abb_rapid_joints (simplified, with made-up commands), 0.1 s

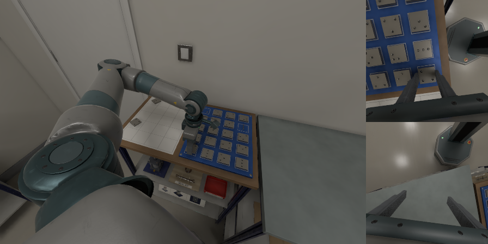R joints -31 135 29 114 123 -68 40, 519 -344 251, 0 0 -100, 0 100 0, 128. L joints 83 63 -96 136 -101 84 9, 418 294 33, 0 1 -100, -91 -42 0, 49. Torso joints 730. Base. Head 44 44. Camera 114 57 578, 51 49 -70, 69 -72 0
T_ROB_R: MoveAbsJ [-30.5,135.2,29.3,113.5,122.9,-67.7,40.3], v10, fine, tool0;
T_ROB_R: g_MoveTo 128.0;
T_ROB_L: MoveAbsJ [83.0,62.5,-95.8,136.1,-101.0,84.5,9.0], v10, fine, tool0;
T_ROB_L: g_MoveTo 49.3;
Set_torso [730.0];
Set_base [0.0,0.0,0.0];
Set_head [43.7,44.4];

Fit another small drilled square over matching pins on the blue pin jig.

T_ROB_L: MoveAbsJ [82.0,62.5,-96.2,135.8,-102.1,83.9,8.9], v60, fine, tool0;
T_ROB_L: g_MoveTo 59.3;
Set_base [-0.1,0.1,0.0];
